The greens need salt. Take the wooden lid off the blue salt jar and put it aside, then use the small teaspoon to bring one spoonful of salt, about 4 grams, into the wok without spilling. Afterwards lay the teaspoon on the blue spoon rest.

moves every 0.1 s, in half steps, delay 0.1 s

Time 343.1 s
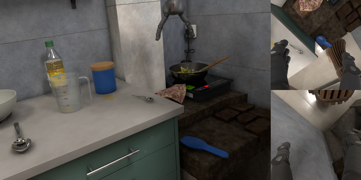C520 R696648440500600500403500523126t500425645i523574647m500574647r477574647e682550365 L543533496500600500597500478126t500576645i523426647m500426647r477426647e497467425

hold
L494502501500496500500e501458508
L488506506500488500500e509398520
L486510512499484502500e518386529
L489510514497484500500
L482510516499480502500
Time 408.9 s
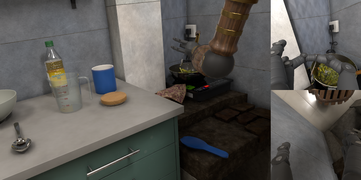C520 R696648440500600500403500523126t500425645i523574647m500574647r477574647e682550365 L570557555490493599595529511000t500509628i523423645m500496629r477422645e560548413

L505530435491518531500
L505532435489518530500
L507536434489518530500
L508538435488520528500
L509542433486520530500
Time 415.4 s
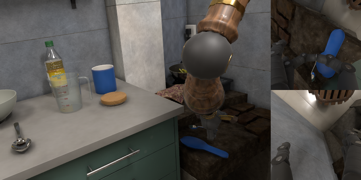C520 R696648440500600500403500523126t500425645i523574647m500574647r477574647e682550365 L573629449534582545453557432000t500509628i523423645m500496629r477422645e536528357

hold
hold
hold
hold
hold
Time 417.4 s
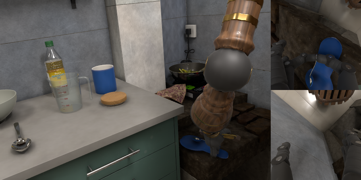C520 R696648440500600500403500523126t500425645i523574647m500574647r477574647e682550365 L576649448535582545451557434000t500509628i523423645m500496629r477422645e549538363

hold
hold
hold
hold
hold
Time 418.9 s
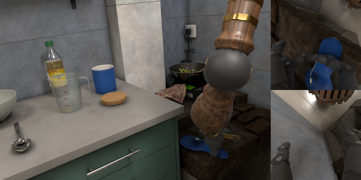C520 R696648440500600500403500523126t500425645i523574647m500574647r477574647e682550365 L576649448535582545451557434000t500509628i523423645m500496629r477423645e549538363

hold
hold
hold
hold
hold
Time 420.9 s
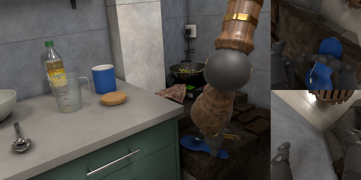C520 R696648440500600500403500523126t500425645i523574647m500574647r477574647e682550365 L576649448535582545451557434000t500509628i523423645m500496629r477423645e549538363

hold
hold
hold
hold
hold
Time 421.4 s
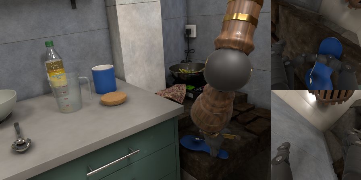C520 R696648440500600500403500523126t500425645i523574647m500574647r477574647e682550365 L576649448535582545451557434000t500509628i523423645m500496629r477423645e549538363

hold
hold
hold
hold
hold
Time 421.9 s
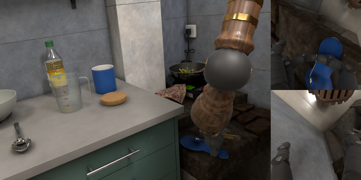C520 R696648440500600500403500523126t500425645i523574647m500574647r477574647e682550365 L576649448535582545451557434000t500509628i523423645m500496629r477423645e549538363

hold
hold
hold
hold
hold
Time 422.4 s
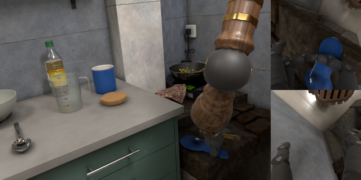C520 R696648440500600500403500523126t500425645i523574647m500574647r477574647e682550365 L576649448535582545451557434000t500509628i523423645m500496629r477423645e549538363

hold
hold
hold
hold
hold
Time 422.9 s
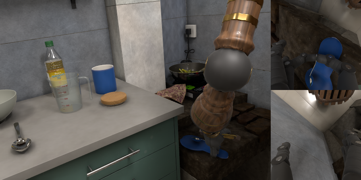C520 R696648440500600500403500523126t500425645i523574647m500574647r477574647e682550365 L576649448535582545451557434000t500509628i523423645m500496629r477423645e549538363

hold
hold
hold
hold
hold
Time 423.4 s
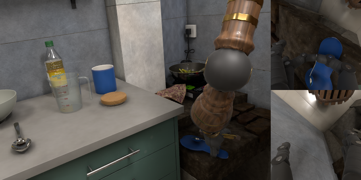C520 R696648440500600500403500523126t500425645i523574647m500574647r477574647e682550365 L576649448535582545451557434000t500509628i523423645m500496629r477423645e549538363

hold
hold
hold
hold
hold
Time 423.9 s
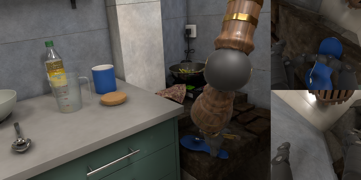C520 R696648440500600500403500523126t500425645i523574647m500574647r477574647e682550365 L576649448535582545451557434000t500509628i523423645m500496629r477423645e549538363

hold
hold
hold
hold
hold
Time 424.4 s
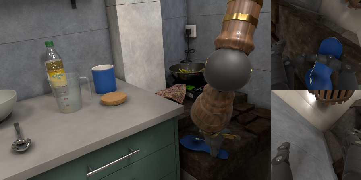C520 R696648440500600500403500523126t500425645i523574647m500574647r477574647e682550365 L576649448535582545451557434000t500509628i523423645m500496629r477423645e549538363

hold
hold
hold
hold
hold
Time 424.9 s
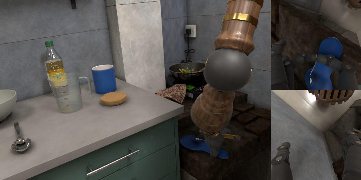C520 R696648440500600500403500523126t500425645i523574647m500574647r477574647e682550365 L576649448535582545451557434000t500509628i523423645m500496629r477423645e549538363

hold
hold
hold
hold
hold
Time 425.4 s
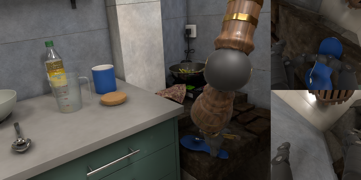C520 R696648440500600500403500523126t500425645i523574647m500574647r477574647e682550365 L576649448535582545451557434000t500509628i523423645m500496629r477423645e549538363

hold
hold
hold
hold
hold
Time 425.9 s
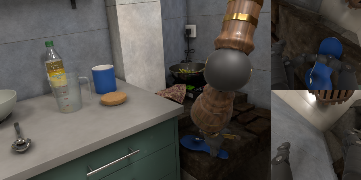C520 R696648440500600500403500523126t500425645i523574647m500574647r477574647e682550365 L576649448535582545451557434000t500509628i523423645m500496629r477423645e549538363

hold
hold
hold
L500502500
L500504500
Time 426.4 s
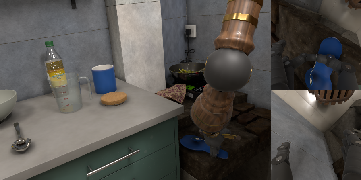C520 R696648440500600500403500523126t500425645i523574647m500574647r477574647e682550365 L576649448535582545451557434000t500509628i523423645m500496629r477423645e549538363

L500506500
L500510500
L500500500
L500498500
hold
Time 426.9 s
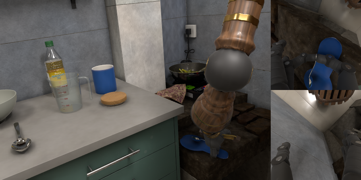C520 R696648440500600500403500523126t500425645i523574647m500574647r477574647e682550365 L576649448534583545451556434000t500509627i523423645m500496629r477423645e549538364

hold
hold
hold
L500498500
L500496500
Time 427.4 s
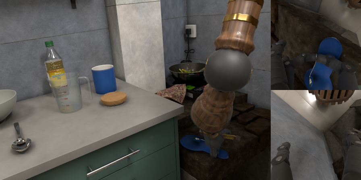C520 R696648440500600500403500523126t500425645i523574647m500574647r477574647e682550365 L576649448535582545451557434000t500509627i523423645m500496629r477423645e549538364

hold
hold
hold
hold
hold
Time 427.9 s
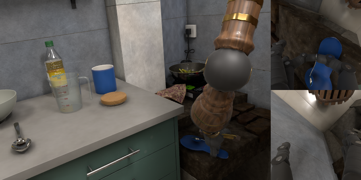C520 R696648440500600500403500523126t500425645i523574647m500574647r477574647e682550365 L576649448535582545451557434000t500509627i523423645m500496629r477423645e549538363

hold
hold
hold
hold
L502498501t500487492m500523481
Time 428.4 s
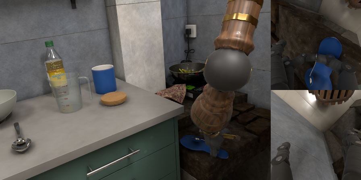C520 R696648440500600500403500523126t500425645i523574647m500574647r477574647e682550365 L576649448535582545451557434000t500509627i523423645m500496629r477423645e549538363

L503496502t500494497m500512493
L503496502t500501500m500501500
L503496502t500502500m500499500
L502496504t500502499m500498499
L502496504t500503499m500497499
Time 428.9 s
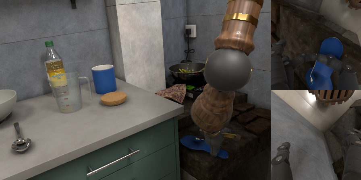C520 R696648440500600500403500523126t500425645i523574647m500574647r477574647e682550365 L577648449535582545451557434000t500511628i523423645m500494631r477423645e549538363

Lt500509500i500491495m500489499r500490495
L500498500t500510501i500483491m500488500r500486493
Lt500508501i500483491m500492501r500482490
Lt500503501i500487492m500497501r500485490
Lt500500501i500490492r500489491
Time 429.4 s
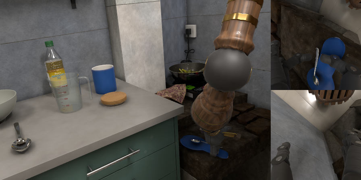C520 R696648440500600500403500523126t500425645i523574647m500574647r477574647e682550365 L577647449535582545451557434019t500520628i523408638m500483630r477410639e549538363

Lt500498500i500495495r500493494
Lt500498500r500495496
Li500496496
Li500498498
hold
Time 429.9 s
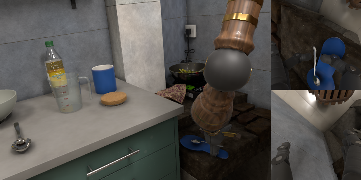C520 R696648440500600500403500523126t500425645i523574647m500574647r477574647e682550365 L577647449535582545451557434019t500519629i523403634m500483630r477397629e549538363

hold
Li500496497
hold
hold
Li500496496
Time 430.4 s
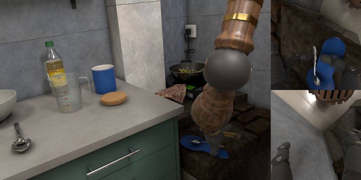C520 R696648440500600500403500523126t500425645i523574647m500574647r477574647e682550365 L577647449535582545451557434018t500519629i523404635m500483630r477397629e549538363

Li500496496
hold
hold
hold
hold
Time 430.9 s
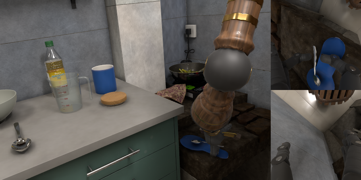C520 R696648440500600500403500523126t500425645i523574647m500574647r477574647e682550365 L577647449535582545451557434018t500519629i523401633m500483630r477397629e549538363

hold
hold
hold
hold
hold
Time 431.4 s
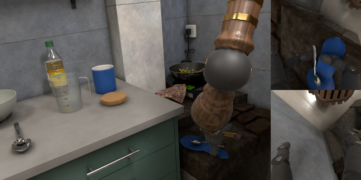C520 R696648440500600500403500523126t500425645i523574647m500574647r477574647e682550365 L577647449535582545451557434018t500519629i523401633m500483630r477397629e549538363

hold
hold
hold
hold
hold
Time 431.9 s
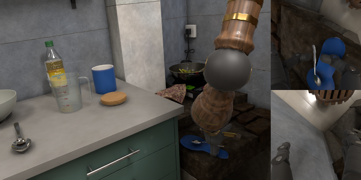C520 R696648440500600500403500523126t500425645i523574647m500574647r477574647e682550365 L577647449535582545451557434018t500519629i523401633m500483630r477397629e549538363

hold
hold
hold
hold
hold
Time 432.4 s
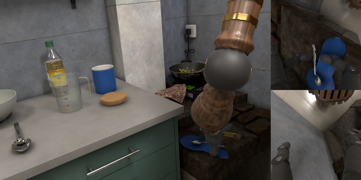C520 R696648440500600500403500523126t500425645i523574647m500574647r477574647e682550365 L577647449535582545451557434018t500519629i523401633m500483630r477397629e549538363

hold
hold
hold
hold
hold
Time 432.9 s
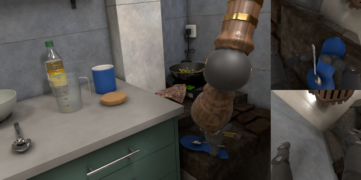C520 R696648440500600500403500523126t500425645i523574647m500574647r477574647e682550365 L577647449535582545451557434018t500519629i523401633m500483630r477397629e549538363

hold
hold
hold
hold
hold
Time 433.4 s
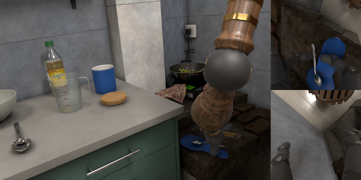C520 R696648440500600500403500523126t500425645i523574647m500574647r477574647e682550365 L577647449535582545451557434018t500519629i523401633m500483630r477397629e549538363

hold
hold
hold
hold
hold
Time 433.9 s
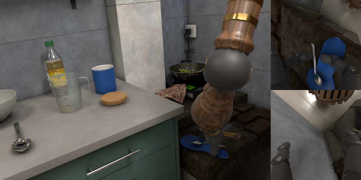C520 R696648440500600500403500523126t500425645i523574647m500574647r477574647e682550365 L577647449535582545451557434018t500519629i523401633m500483630r477397629e549538363

hold
hold
hold
hold
hold
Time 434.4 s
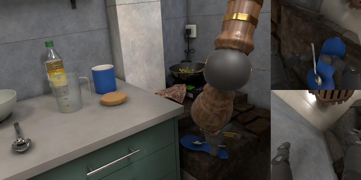C520 R696648440500600500403500523126t500425645i523574647m500574647r477574647e682550365 L577647449535582545451557434018t500519629i523401633m500483630r477397629e549538363

hold
hold
hold
hold
hold
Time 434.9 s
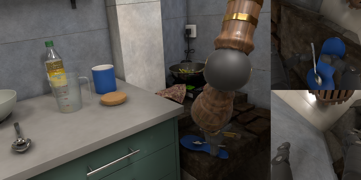C520 R696648440500600500403500523126t500425645i523574647m500574647r477574647e682550365 L577647449535582545451557434018t500519629i523401633m500483630r477397629e549538363

hold
hold
hold
hold
hold
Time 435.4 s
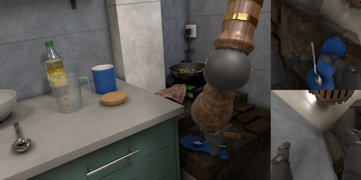C520 R696648440500600500403500523126t500425645i523574647m500574647r477574647e682550365 L577647449535582545451557434018t500519629i523401633m500483630r477397629e549538363

hold
hold
hold
hold
hold
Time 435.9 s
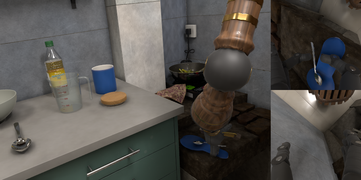C520 R696648440500600500403500523126t500425645i523574647m500574647r477574647e682550365 L577647449535582545451557434018t500519629i523401633m500483630r477397629e549538363

hold
hold
hold
hold
hold
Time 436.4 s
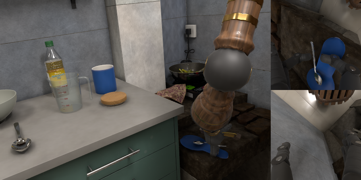C520 R696648440500600500403500523126t500425645i523574647m500574647r477574647e682550365 L577647449535582545451557434018t500519629i523401633m500483630r477397629e549538363

hold
hold
hold
hold
hold
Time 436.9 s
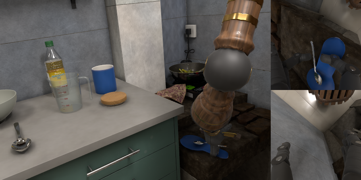C520 R696648440500600500403500523126t500425645i523574647m500574647r477574647e682550365 L577647449535582545451557434018t500519629i523401633m500483630r477397629e549538363

hold
hold
hold
hold
hold
